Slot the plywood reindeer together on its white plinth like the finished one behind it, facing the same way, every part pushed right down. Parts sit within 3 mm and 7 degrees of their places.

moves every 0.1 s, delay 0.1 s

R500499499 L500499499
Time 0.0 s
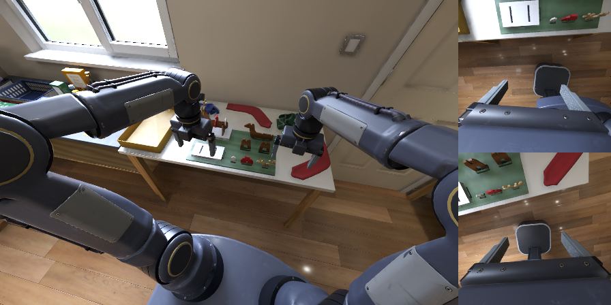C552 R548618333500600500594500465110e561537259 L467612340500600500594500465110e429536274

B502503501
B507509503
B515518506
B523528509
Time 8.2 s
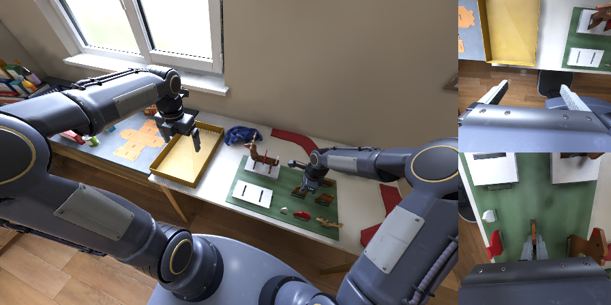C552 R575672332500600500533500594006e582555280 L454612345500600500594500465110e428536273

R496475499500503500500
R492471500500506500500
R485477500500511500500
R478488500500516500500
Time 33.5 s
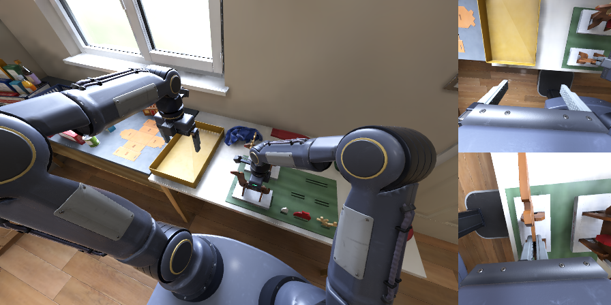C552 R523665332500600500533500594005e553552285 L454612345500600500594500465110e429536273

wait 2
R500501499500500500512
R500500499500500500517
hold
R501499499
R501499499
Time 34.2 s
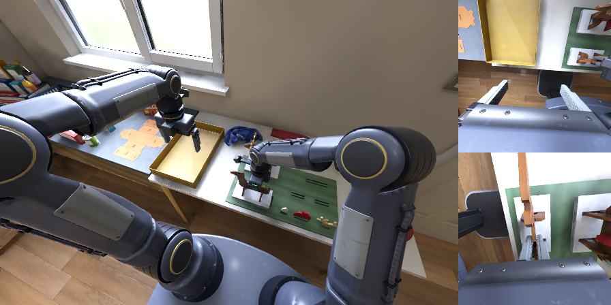C552 R523665332500600500533500594017e553552285 L454612345500600500594500465110e429536273

R501498499
R500492499
R500484499
R502474498
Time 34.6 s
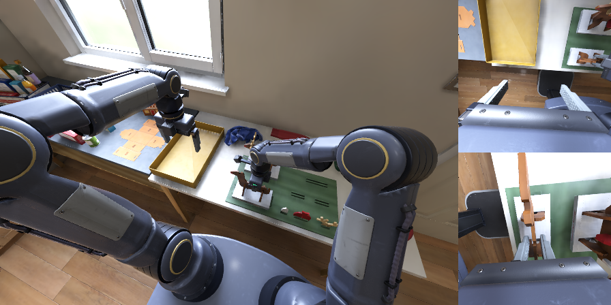C552 R523664332500600500533500594022e554551285 L454612345500600500594500465110e428536273

R506470495500500500508
R516479489
R528493482
R538504476
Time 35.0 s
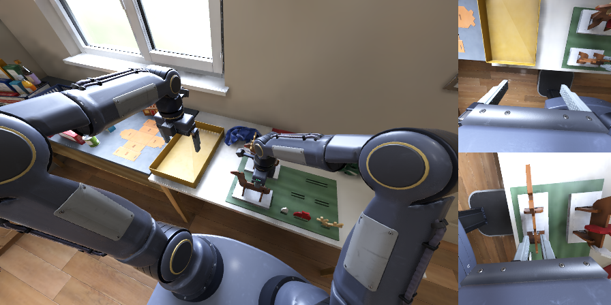C552 R526654330500600500533500594022e558546278 L454612345500600500594500465110e429536273

R544509472
R547512470
R545514471
R536522477
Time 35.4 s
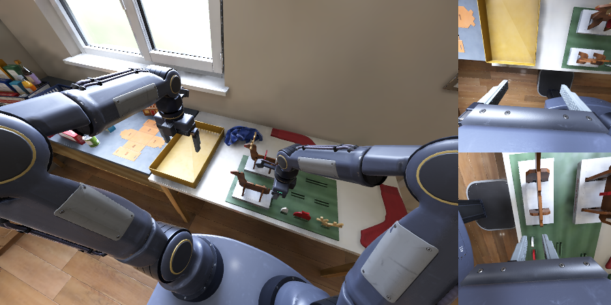C552 R544657320500600500533500594030e568543270 L454612345500600500594500465110e428536273

R524529485
R511526492e499509515
R504519496e495507514
R500509499
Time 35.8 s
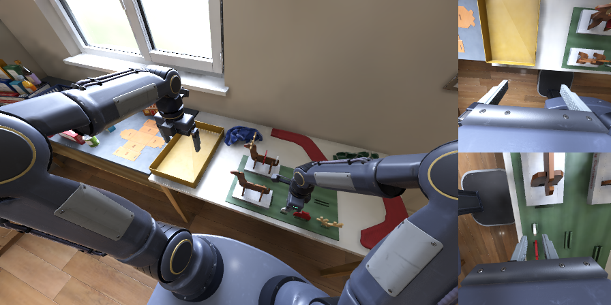C552 R555668313500600500533500594030e572545271 L454612345500600500594500465110e428536273

hold
R500500499
hold
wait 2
R500503500
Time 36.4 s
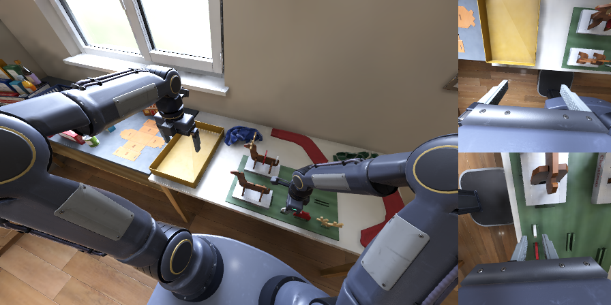C552 R555671313500600500533500594030e571546273 L454612345500600500594500465110e428536273

R499508500500500500487
R500515500
R500519500
R500517499
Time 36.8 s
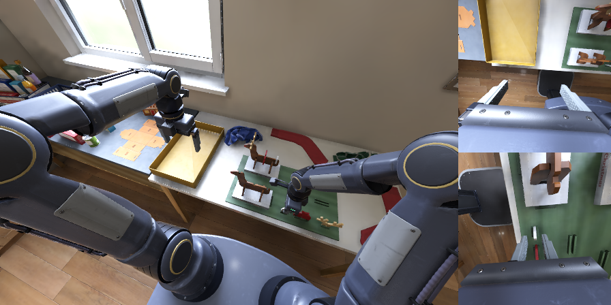C552 R555674313500600500533500594022e570548277 L454612345500600500594500465110e428536273

R500512499
R500505499500500501500
hold
R500499500500500500500
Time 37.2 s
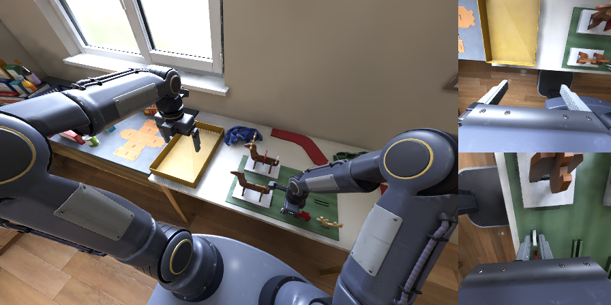C552 R555680313500600500533500594017e570551281 L454612345500600500594500465110e428536273

R500499500500500500483
R500500499
hold
hold
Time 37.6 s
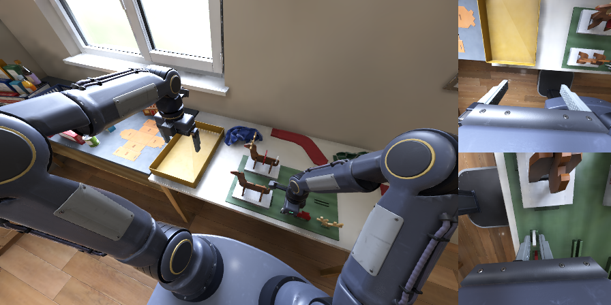C552 R555680313499600499534501594017e570551281 L454612345500600500594500465110e428536273

hold
hold
hold
hold
R500493499
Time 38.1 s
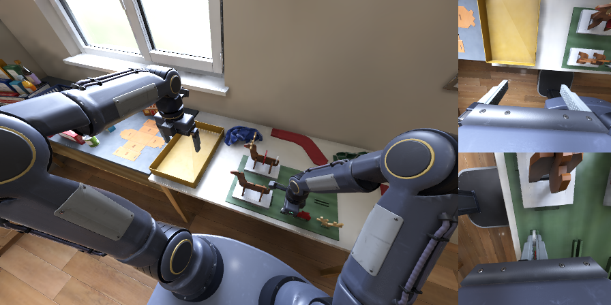C552 R555680313499600499534501594005e570551281 L454612345500600500594500465110e428536273

R500485499
R499475500500503500500
R497469501500507500500
R495472503500512500500
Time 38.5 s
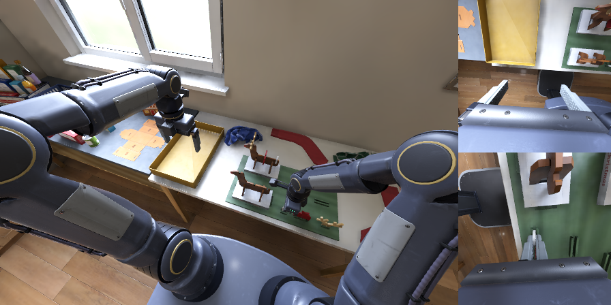C552 R555674313499600500535501594005e571548276 L454612345500600500594500465110e428536273

R493479505500516500500
R492485506500518500500
R492488505500518500500
R493488505500518500500
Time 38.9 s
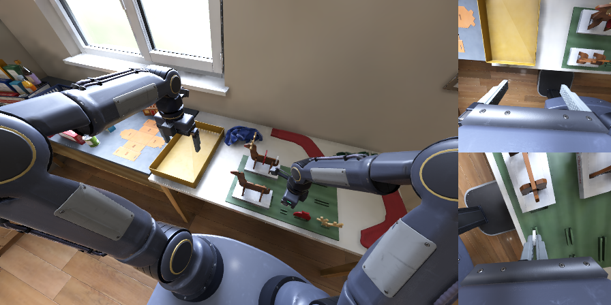C552 R552665315499600500552501586005e569544270 L454612345500600500594500465110e428536273

R492488505500518500500
R492489505500518500500
R492489505500518500500
R493489505500518500500
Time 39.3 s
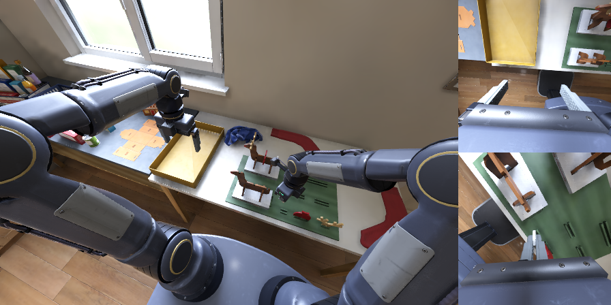C552 R548659318499600500575501566005e565542269 L454612345500600500594500465110e428536273

R492488505500518500500
R492488505500518500500
R492488505500518500500
R493489505500518500500
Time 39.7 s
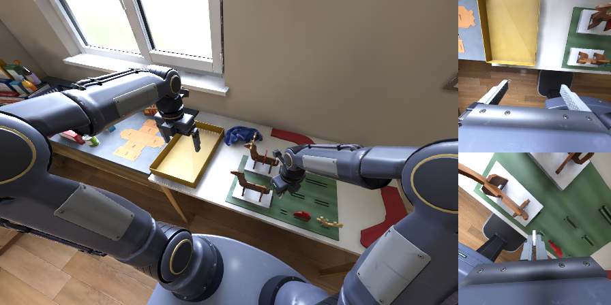C552 R545654321499600500590501543005e561540267 L454612345500600500594500465110e428536273

R492489505500518500500
R492488505500518500500
R492488505500518500500
R492488505500518500500
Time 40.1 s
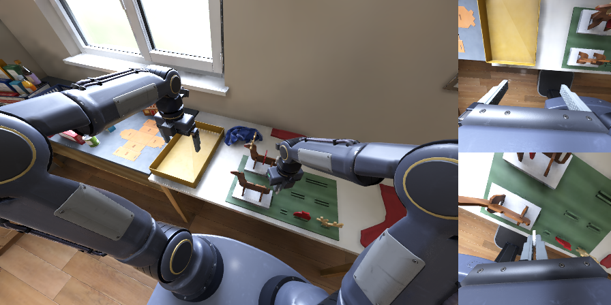C552 R541650323499600500599501517005e557539266 L454612345500600500594500465110e428536273

R493489505500518500500
R493489505501518500500
R493490504500518500500e487499498
R492493505500518500500
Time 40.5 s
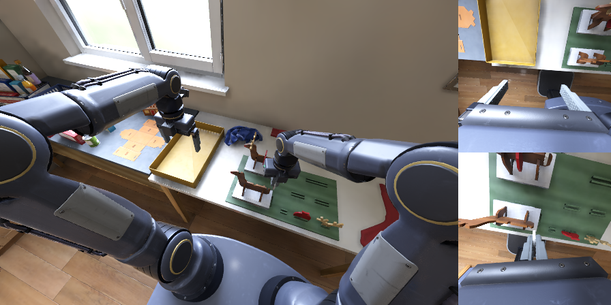C552 R538645326500600500599500490005e554539265 L454612345500600500594500465110e428536273

R492498505500516500500
R496504503500511500500
R499509500
R500507499500501500500
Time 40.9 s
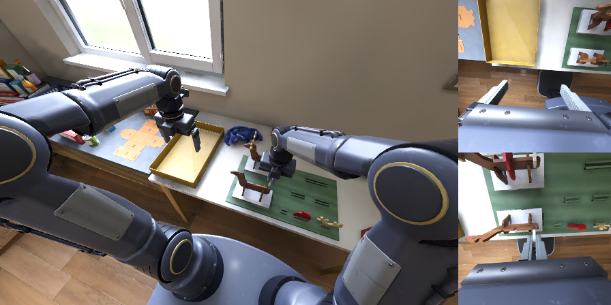C552 R535644328500600500595500468005e549539266 L454612345500600500594500465110e429536273

hold
hold
R500500499501500500500
hold
